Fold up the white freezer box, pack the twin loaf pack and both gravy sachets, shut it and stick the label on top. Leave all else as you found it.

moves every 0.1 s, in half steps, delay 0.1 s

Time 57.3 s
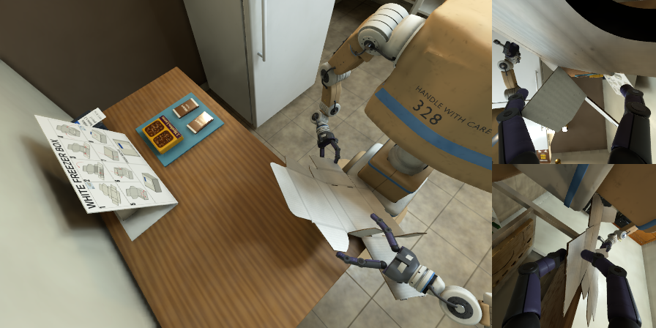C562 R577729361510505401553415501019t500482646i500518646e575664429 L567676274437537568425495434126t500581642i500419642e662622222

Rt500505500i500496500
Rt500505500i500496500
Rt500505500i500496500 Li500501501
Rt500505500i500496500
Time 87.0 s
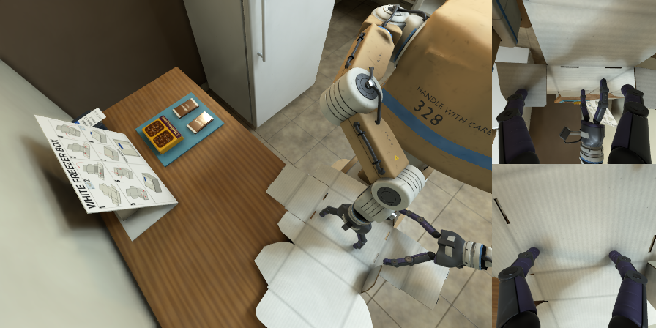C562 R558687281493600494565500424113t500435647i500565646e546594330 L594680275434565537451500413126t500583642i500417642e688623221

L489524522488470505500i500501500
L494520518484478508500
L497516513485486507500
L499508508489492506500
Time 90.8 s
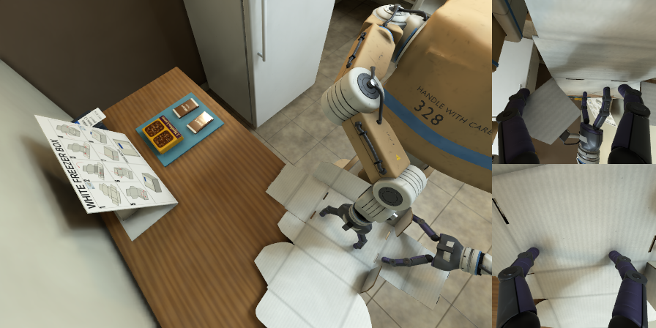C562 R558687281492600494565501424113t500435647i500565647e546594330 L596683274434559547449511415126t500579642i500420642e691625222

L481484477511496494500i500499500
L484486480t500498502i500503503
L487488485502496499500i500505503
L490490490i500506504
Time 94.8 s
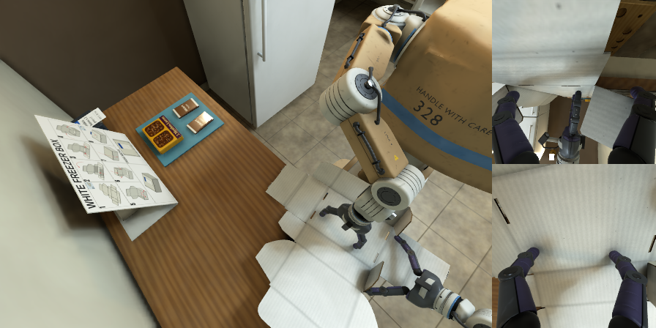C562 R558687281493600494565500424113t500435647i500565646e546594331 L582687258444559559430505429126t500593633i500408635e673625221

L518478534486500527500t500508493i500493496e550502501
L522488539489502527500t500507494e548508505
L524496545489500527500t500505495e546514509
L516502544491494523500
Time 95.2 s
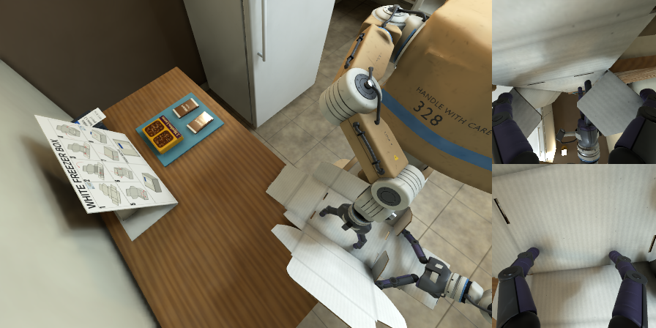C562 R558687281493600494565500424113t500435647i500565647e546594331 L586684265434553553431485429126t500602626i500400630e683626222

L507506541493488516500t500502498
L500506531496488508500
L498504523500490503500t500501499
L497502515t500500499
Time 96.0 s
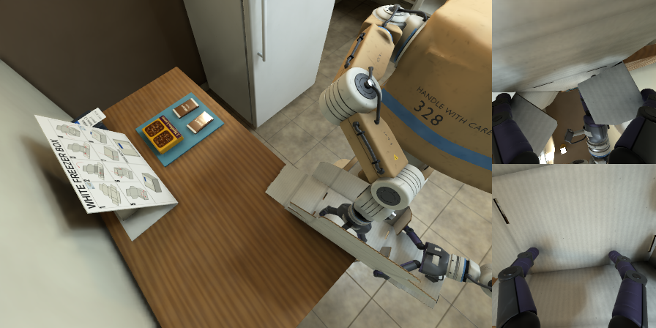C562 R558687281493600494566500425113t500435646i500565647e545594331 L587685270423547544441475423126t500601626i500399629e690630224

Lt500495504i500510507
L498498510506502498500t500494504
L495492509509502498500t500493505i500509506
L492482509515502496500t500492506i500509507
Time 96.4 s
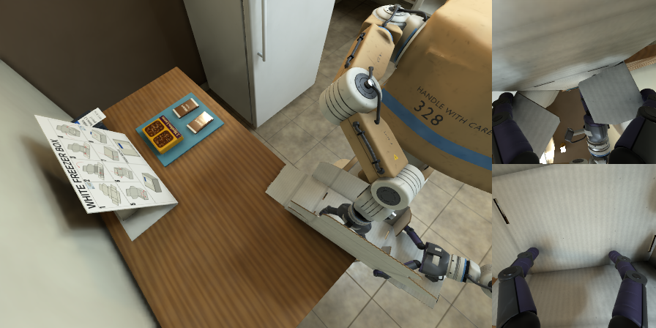C562 R558687281493600494566500425113t500435646i500565647e545594331 L587685271424547545440477423126t500601627i500402631e690630224

L489472509522504495500t500491507i500512508
L486466509522502495500t500484510i500523513
L484464508520502496500t500479512i500534516
L484470506517502499500t500481510i500534515
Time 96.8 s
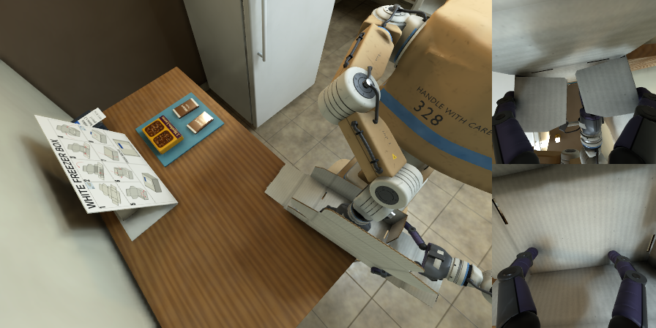C562 R558687281493600493566499425113t500433646i500563647e545594331 L586680271425542551439487422126t500592633i500409637e689630224

L487480503513500500500t500475511i500540510
L488484502508500501500t500475511i500539509
L493484501i500538508
L496486501
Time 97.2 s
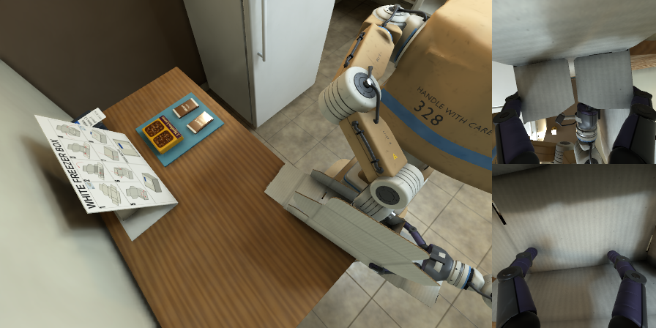C562 R558686281493600493566500425114t500432646i500563647e545594331 L585678271426538555439493421126t500585637i500419641e688629224

L497486503
hold
hold
L498488504
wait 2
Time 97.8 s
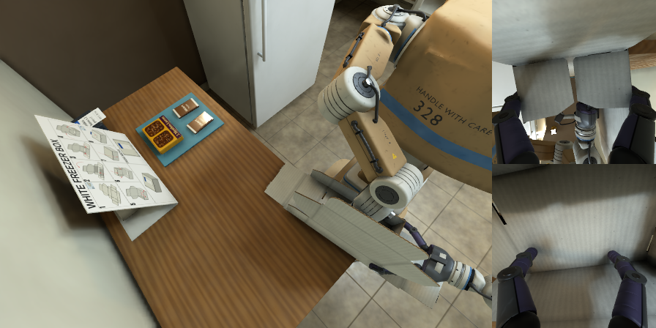C562 R558686281493600493566499425114t500433646i500563647e545593331 L585677271425538555439493421126t500585638i500419640e689629224

R506502511 L500492503498500501500
R508488516 L503496503497500503500
R505470522 L504502502494500502500
R496456524501500502500i500501500 L505508503494500502500
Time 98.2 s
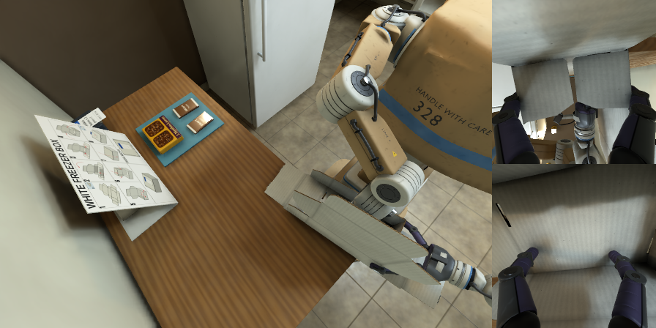C562 R558685282493600494566500424114t500434647i500565647e544593332 L585677271424537554439491421126t500584638i500418640e690629224

R481458531t500500499 L503506503496502501500
R468464539500500503500 L498504504
R449464552498500504500e456460547 L488500505498504501500i500540509
R435458563495500504500e447452564 L482500507498506501500
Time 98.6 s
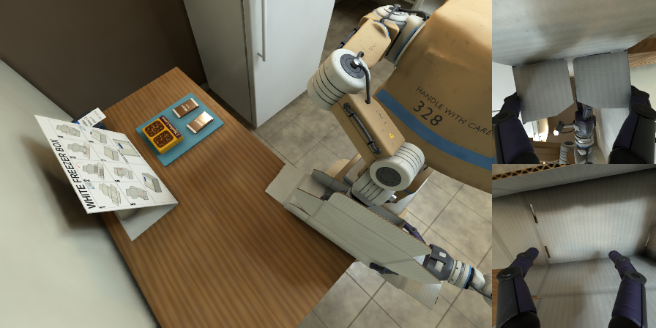C562 R554677288492599493566500425114t500434646i500565647e539587336 L585678271425538554439489422126t500584638i500418640e690630224

R427454572495500504500 L472498507500508500500
R424454575497500505500 L467498507499510498500
R423454573497500505500 L461498506499512498500
R423458571497500505500 L462498508499512498500
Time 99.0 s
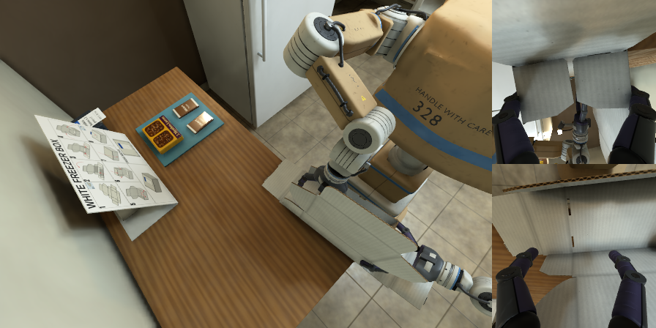C562 R539668302488599489566500425114t500434646i500565647e527578352 L579678272428538558434489426126t500584638i500418640e683631224

R419462569497500505500 L461498509500512500500
R416466568495500507500e470480592 L462498508498512501500
R421472562495500507500 L468498508498510501500t500478508i500541509
R426474555495500507500 L474498506497506500500
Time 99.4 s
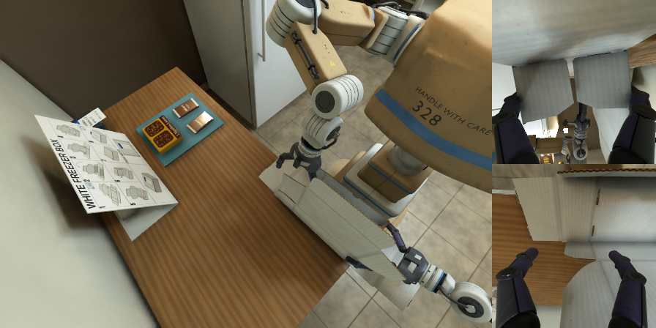C562 R522661315484598485566499425114t500434646i500565647e519574371 L571678273434538565427489432126t500584638i500418640e673631224

R434480536498500507500
R439484517
R444488492498500504500
R450490474
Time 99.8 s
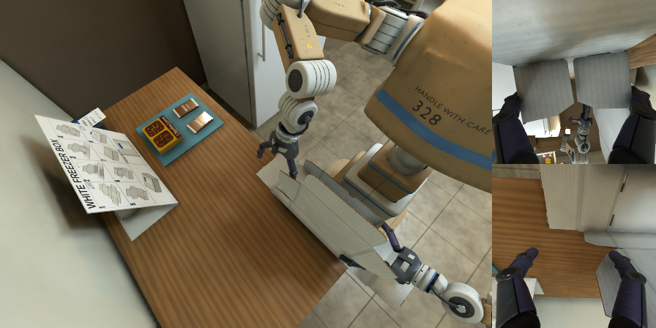C562 R507658321481597484566500425114t500434646i500565647e516573383 L569678274435539566426489434126t500585638i500419640e668631224

R456492466
R462494466
R477494478
R490496490
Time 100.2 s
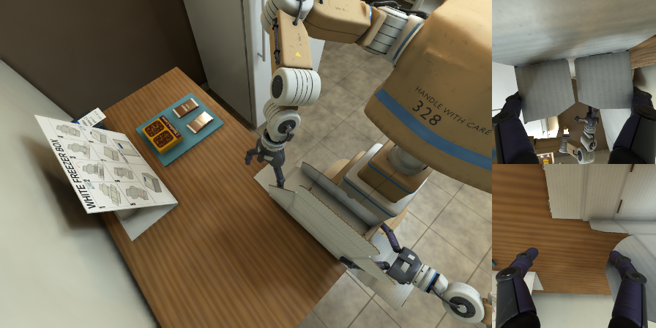C562 R499657314481597483566500425115t500434646i500566647e516574379 L569679273434538564427489432126t500586637i500420641e669631224

L502496506498506501500
R502500506i500500499
R514502520
R525504534
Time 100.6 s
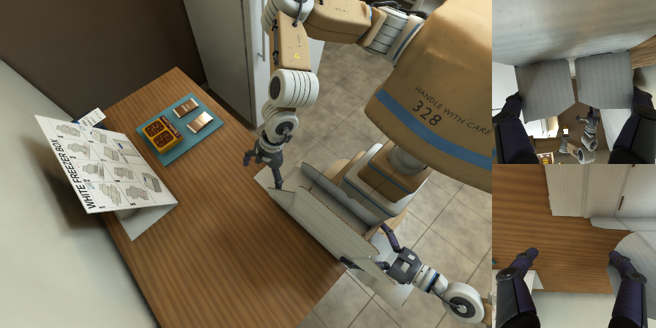C562 R498657314480597483566500425114t500434646i500565647e516574378 L569679273434538565427490432126t500586637i500420641e669631224

R534506545e495498532
R533510550i500501500e495500535
R523520551
R508532548 L502498499498502501500
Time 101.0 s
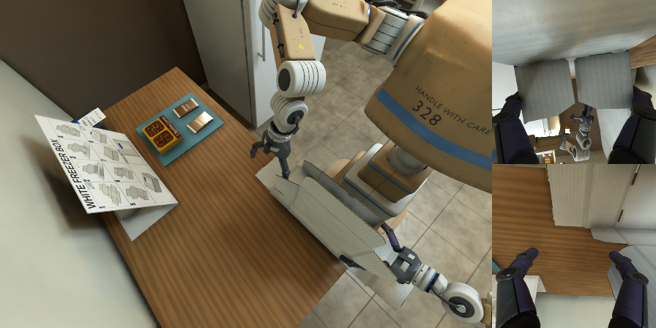C562 R504659323480596482566500425115t500434646i500566646e515574385 L569678274435538566426489433126t500586637i500420641e668631224

R490546544
R480552542
R479548538 L501498502
R486532527
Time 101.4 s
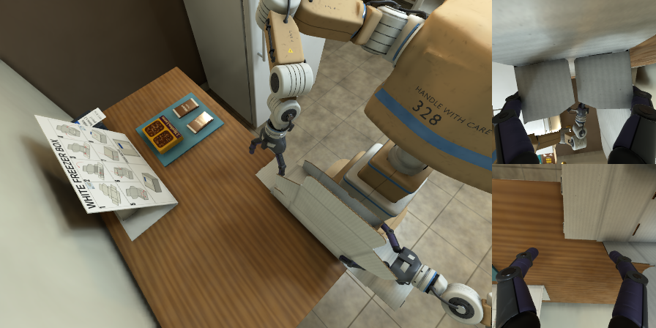C562 R501669332480597483566500425115t500434646i500566646e513580393 L569678273435538566426488434126t500586637i500420641e668631224

R491516515
hold
R501498502
hold
hold
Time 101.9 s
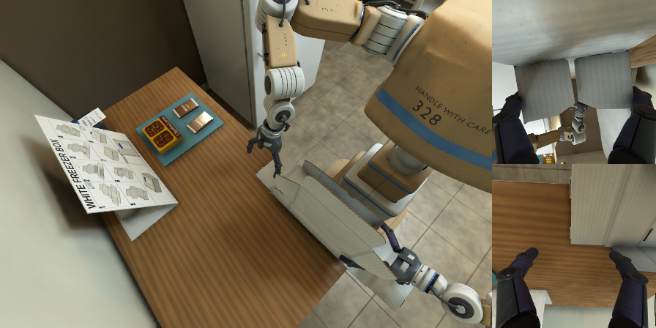C562 R500672334480597483566500425115t500434646i500566646e512583396 L569678274435538566426488434126t500586637i500420641e668631224

hold
hold
L504500502
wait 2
R496500493 L503500500t500479509i500534509
R486506483 Lt500485508i500525508
R475512469 Lt500488506i500519507
R470514463 Lt500490505i500515506
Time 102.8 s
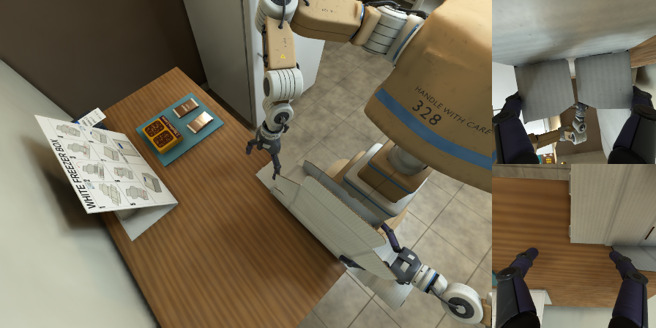C562 R498673333480597483566500425115t500434646i500566646e512584394 L569678274435538566426488434126t500587637i500420641e668631224

R474512465 Lt500492504i500513505
R483508470 Lt500493504i500511505
R498504473 Lt500494504i500510504
R514502476 Li500509504
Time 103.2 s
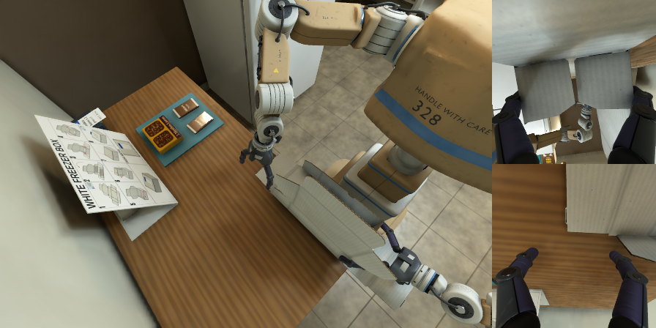C562 R493676325481597483566500425115t500434646i500566646e511586387 L569679274436538566426489434126t500588636i500419641e668631224

R526500478 Lt500494504i500508504
R536498484500498500500
R542496497 Li500508504
R542496510
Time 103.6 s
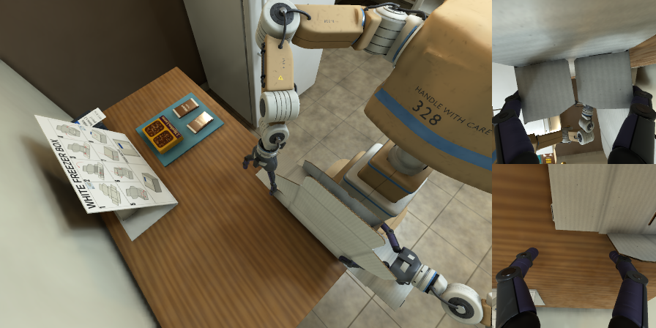C562 R497677321480597483566500425115t500434646i500566646e512586382 L569679273435538566426489434126t500588637i500418640e668631224

R550498516 Li500508504
R558498514i500501500 Lt500495503
R562498503500500500500
R561498489
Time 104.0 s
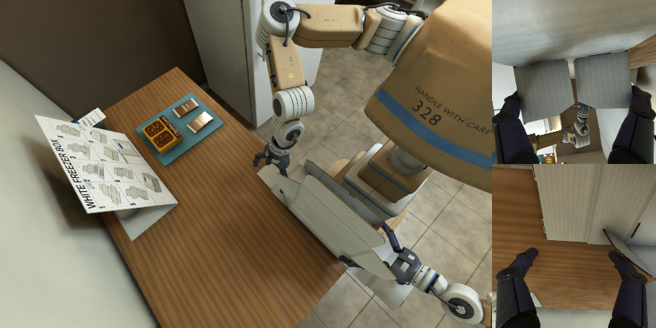C562 R506677323480597483566500425113t500434646i500564647e512586383 L569679274436538566425488434126t500588637i500417640e668631224

R557498474i500502500e512494449
R549496462i500503500e516494440
R540496451e517496439
R527498444e519500441
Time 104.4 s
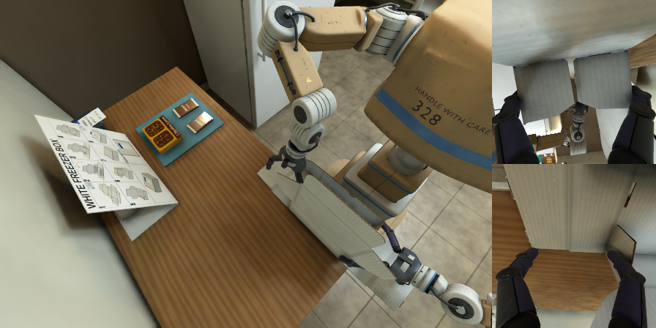C562 R517677319480597483566501425112t500434646i500563648e514585375 L569679273436539566425489434126t500588637i500417640e668631224

R511498447i500504498 Lt500493504i500511505
R500498453i500504498
R494498464i500504498
R494496474
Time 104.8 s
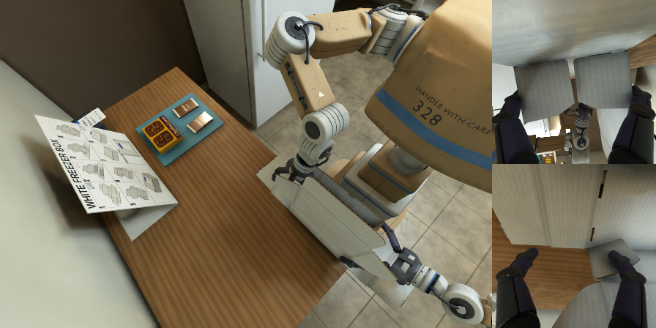C562 R520677308480597483566501425114t500434646i500565647e517585364 L569679273435538566426489434126t500588637i500417640e668631224

R496496485i500503499
hold
hold
hold
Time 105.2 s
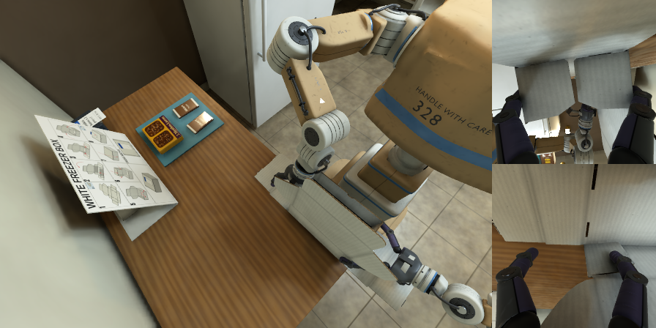C562 R520677304481597483567500425115t500434646i500566646e519585362 L569679273435538565426489433126t500588637i500418641e669631224

R501498517
R502498534i500502500
R497496559503502497500
R491496580506500492500
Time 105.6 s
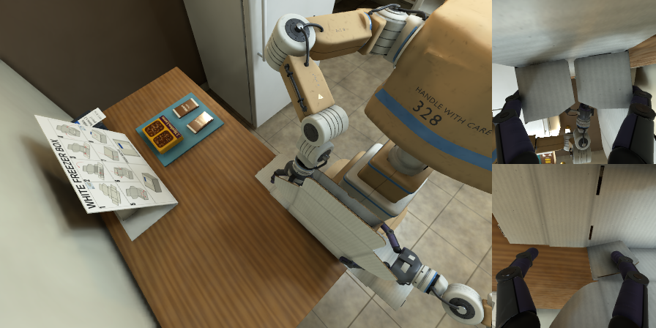C562 R520677308480597483567500425118t500434646i500569646e517585364 L569679273435538566426489433126t500588637i500418641e668631224

R476498594510500487500i500499501
R467498599514500483500i500498500
R465498599514500486500
R473498590511500488500i500498500e494494565
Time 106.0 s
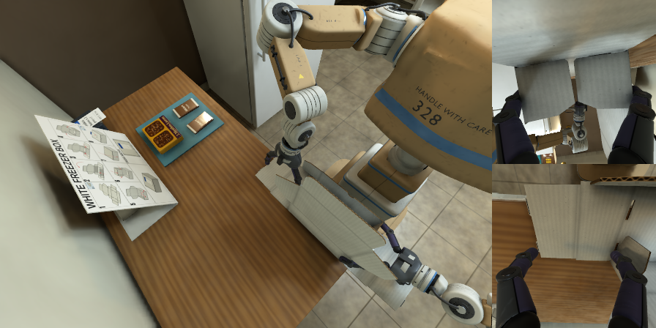C562 R514677327489599490567500425116t500434646i500567646e513585379 L569679273435538566426489434126t500588637i500418641e668631224

R489498566510500490500e497494544
R507496543510500490500
R523496543514502486500
R533498559519502482500
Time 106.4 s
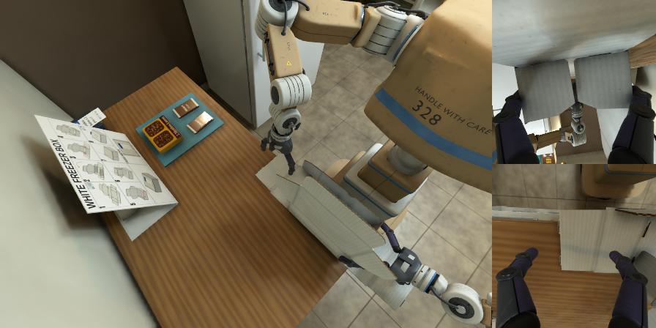C562 R513677340497600497567500426115t500434646i500566646e511584390 L569679273435538566426489434126t500588637i500418641e668631224

R542498564514500483500
R548498559511500488500
R547496544506500492500
R537496524
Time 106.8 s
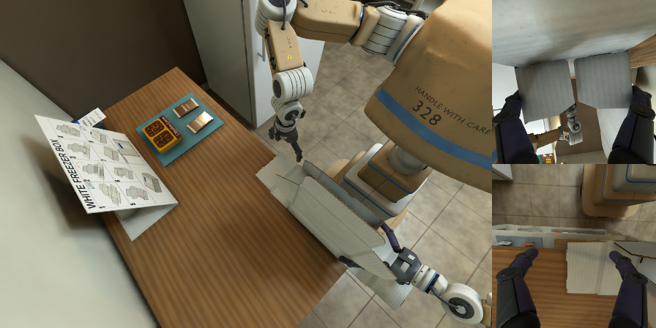C562 R521677352507600506566500425115t500434646i500566646e511585396 L569679273435538566426489434126t500588637i500418641e668631224

R534498503
R530498489
R522498474
R516498466
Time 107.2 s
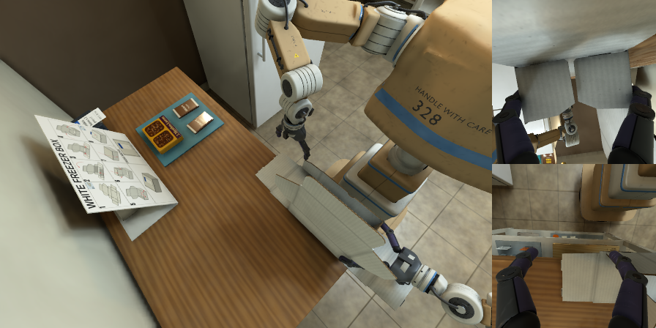C562 R528677352508599507566500425115t500434646i500566646e511585395 L569679273435538566426489434126t500588637i500418641e668631224

R504498463
R490498462e504492461
R480496457
R479496450
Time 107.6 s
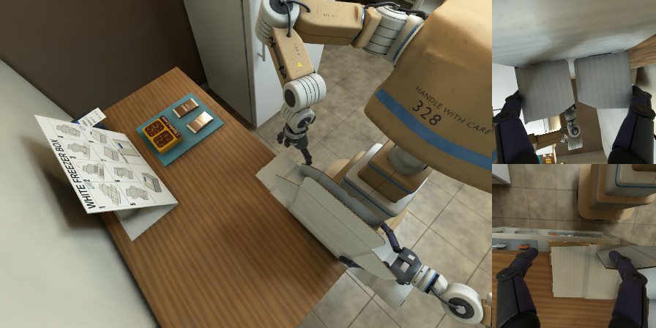C562 R527677345508599507566500425114t500434646i500565647e512585388 L569679273435538566426489434126t500588637i500418641e668631224

R491498442
R505498439
R520496442i500502500
R531496446
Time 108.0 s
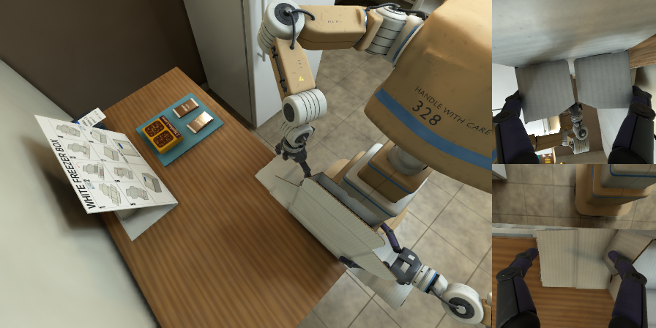C562 R526677333508599507566500425113t500434646i500564647e513584377 L569679273435538566426489433126t500588637i500418641e668631224

R546498455
R554498468i500504499
R554498484
R550498498i500504498
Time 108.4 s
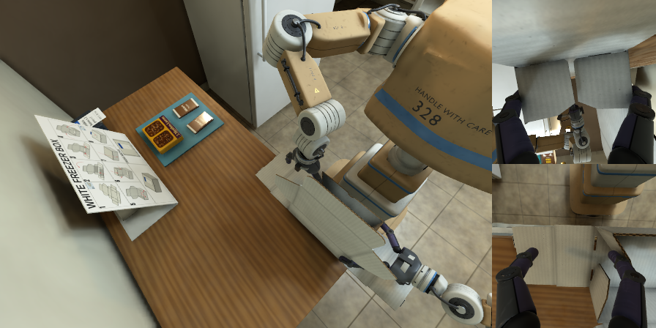C562 R535677324508599507566500425114t500434646i500565647e516585367 L569679273435538566426489434126t500588637i500418641e668631224

R542498504
R532498507
R518496506
hold
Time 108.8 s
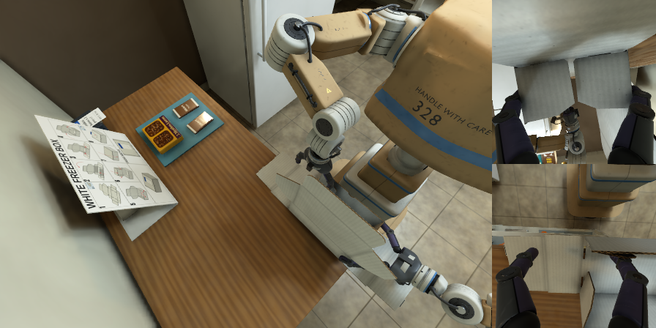C562 R542677325508599507566500425115t500434646i500567646e517585365 L569679273436538566425489434126t500588637i500418640e668631224

Ri500501500
hold
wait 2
R488498502i500500501
R473498502
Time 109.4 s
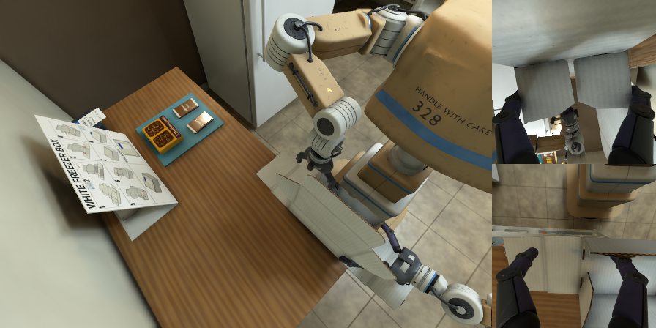C562 R543676325508599507566500425116t500434646i500567646e517585365 L569679273436538566425489434126t500588637i500418640e668631224

R451498509498500504500i500499500e496492517
R434498518495500507500i500498500
R424498534490500510500i500498500
R420498548487500516500
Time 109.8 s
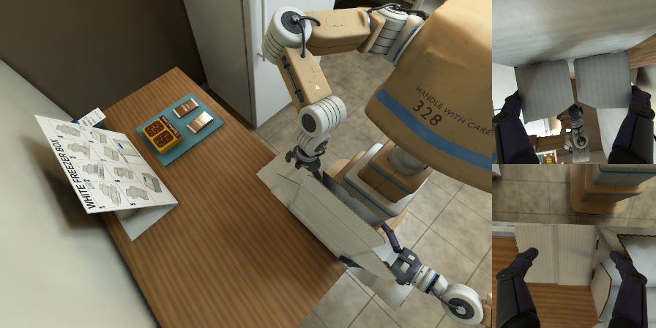C562 R532677327505600505566500425115t500434646i500566647e516584369 L569679273436538566425489434126t500588637i500417640e668631224

R418496549486500517500
R423496542489500515500
R442498530492500509500
R464498519495498507500t500506500i500494500
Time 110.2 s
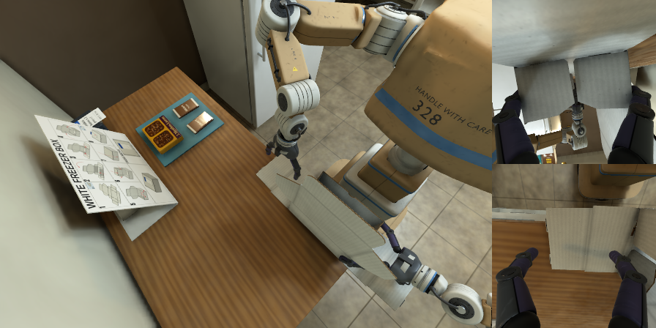C562 R515676335496600496566500425115t500434646i500566647e512585385 L569679273436539566426489434126t500588637i500417640e668631224

R483496511495492504500t500512500i500488500
R495494507492484499500i500488500
R502492506485468494500t500508500i500488500e500502544
R504490507478454489500t500505500i500488500
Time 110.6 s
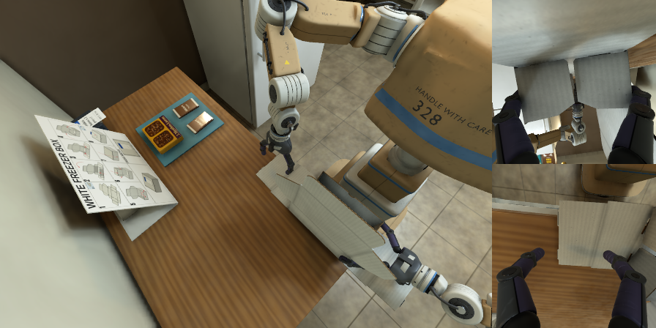C562 R511676337496599490572496431092t500445646i500554647e511586392 L569679273436538566426489434126t500588637i500417640e668631224

R503490510476446486500t500504500i500488500
R502490512476442486500t500505500i500488500
R500490510473438486500t500507500i500488500
R500490510471440487500t500509500i500489500
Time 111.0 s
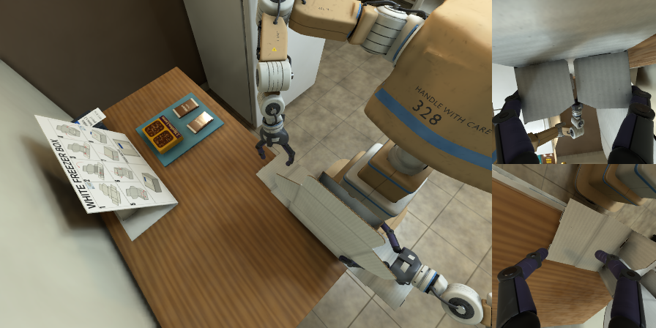C562 R512674338512596476592480465072t500451646i500540647e512588405 L569679273436539566426489434126t500588637i500417640e668631224

R496492517467444491500t500509500i500495500
R490492526459448495500t500509500i500495500
R484494537452452498500t500500501i500498500
R479494543446458500500t500503500i500492499
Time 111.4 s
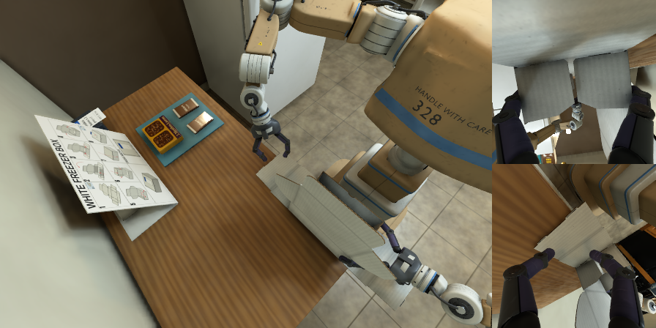C562 R511673342530587460595471509053t500462646i500532647e513592415 L569679273436539566426489434126t500588637i500417640e668631224

R477496545447462502500t500505500i500499500
R479496541450466502500t500505500
R484498531463474502500t500505500
R491496518476484502500t500502500i500497500
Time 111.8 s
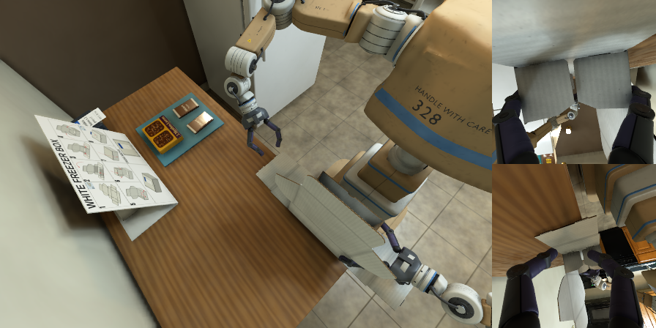C562 R506672350542569441589481542047t500466646i500530647e517598426 L569679274436539566426489434126t500588637i500417640e668631224

R496496508487492500500t500505499i500491498
Rt500502500i500501500
R503498500t500501500
hold
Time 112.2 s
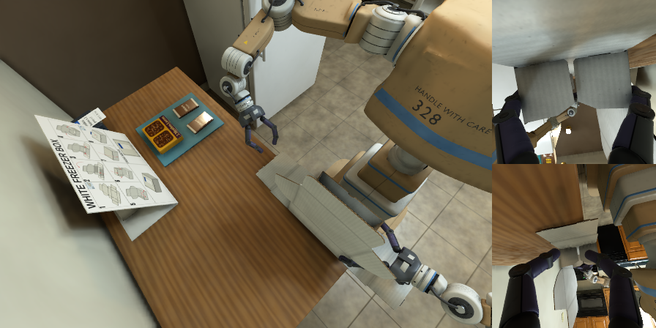C562 R505672351546564438587484548040t500470646i500527646e517599426 L569679274436539566426489434126t500588637i500417640e668631224

hold
hold
R504496499
hold
R504496499
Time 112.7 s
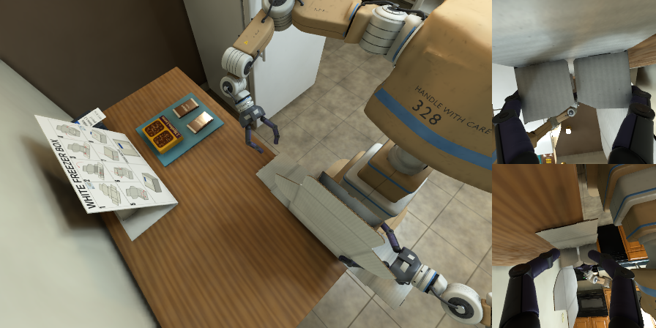C562 R505672351546564438587484548044t500469646i500530647e517599426 L569679274436539566426489434126t500588637i500417640e668631224

hold
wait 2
R518502509496502501500 Lt500495502i500510504
R535510518487506500500 Lt500496502i500509504
R565522535474512503500 Lt500497502i500508504
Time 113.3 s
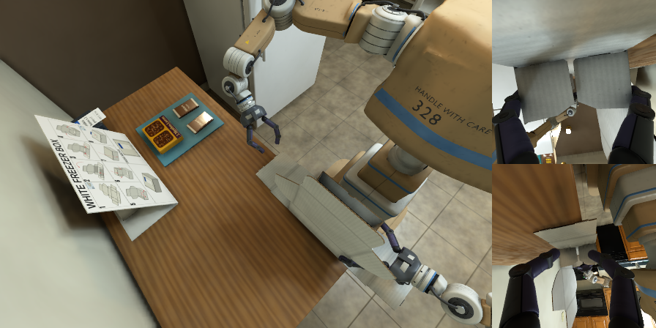C562 R507673352545563437587485547044t500469646i500530647e518600427 L569679274436539566426489434126t500587637i500417640e668631224

R585530547464516504500 L503498500
R586530548464518504500
R574532540468518503500 Li500507503
R554540525476520502500
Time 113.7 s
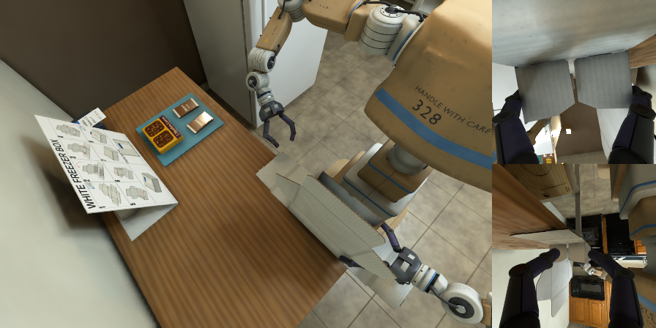C562 R522679360536548420592497540044t500469646i500531647e531605445 L569679274436539566426489434126t500589637i500418640e668631224

R541554515483524501500 Li500506503
R526560507489526499500
R516558500494524499500e463530458
R511546494497520500500e472536463
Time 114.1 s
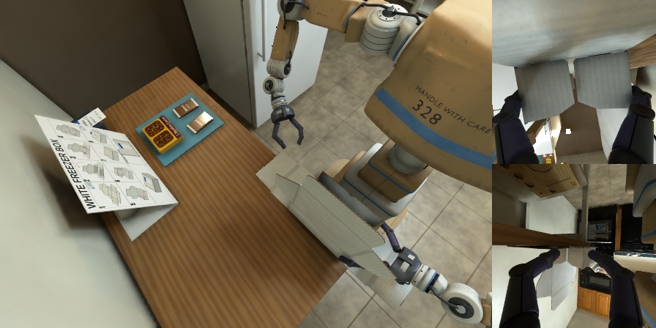C562 R528690362523539411597500525044t500469646i500531647e531607445 L569679274436539566426489434126t500588637i500417640e668631224

R508530488497514500500e488534479
R502514480497508500500e494526487
R499506470e494516489
R496500464e494512489 Lt500497502
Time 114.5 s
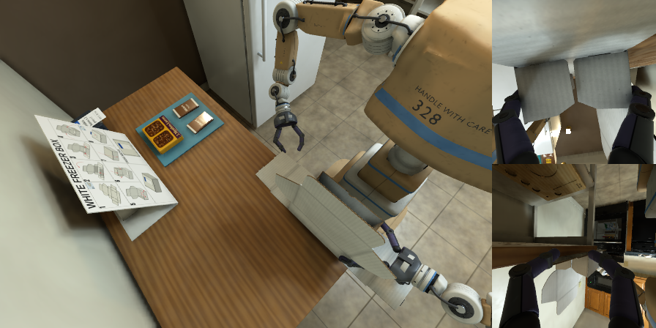C562 R528695359516537409599500517044t500469646i500531647e528613440 L569679274435539566426489434126t500588637i500417640e668631224

R496498464
R499496477
hold
hold
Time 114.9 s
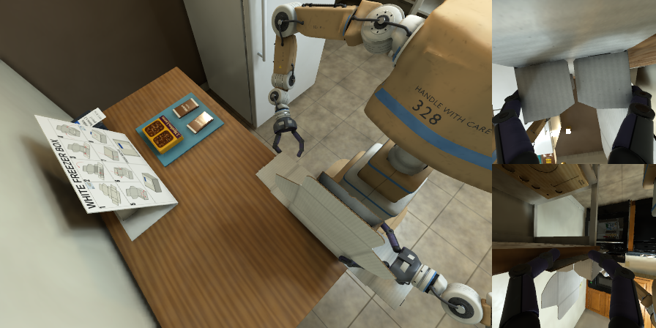C562 R528696353516537409599500517044t500469646i500531647e527615438 L569679274436539566426489434126t500589637i500417640e668631224

hold
hold
R503482500501498502500
R500462500503492500500
R497442497504484502500
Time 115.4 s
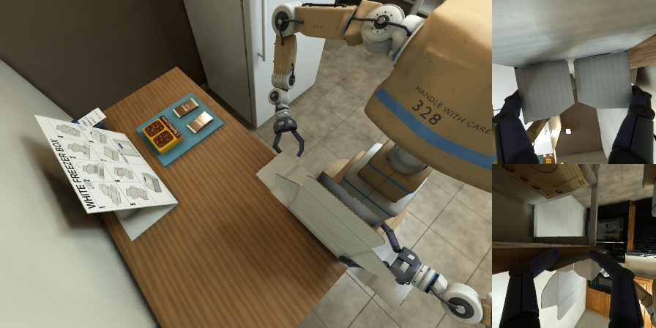C562 R528695353516538409598500517044t500469646i500531647e527614439 L569679274436539566426489434126t500589637i500417640e668631224

R496434495507478502500
R493440488508468504500
R489450480508458504500t500499500
R484454471508452504500
